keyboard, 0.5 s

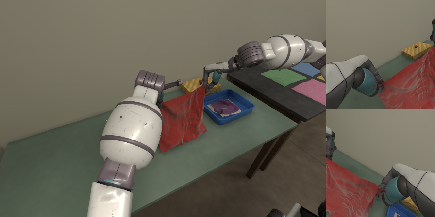R 204 460 693, -23 97 -2, -57 -12 81, 0, tips 22 50 153, 31 64 155, 6 57 153. L -44 463 576, 14 98 16, 33 11 -94, 0, tips 18 -50 154, 26 -64 155, 6 -60 152. Base. Camera 773, -4 65 76, 100 5 0

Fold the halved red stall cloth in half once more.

R> a16 f30 w34 k1 l1 L> a17 f30 w34 k1
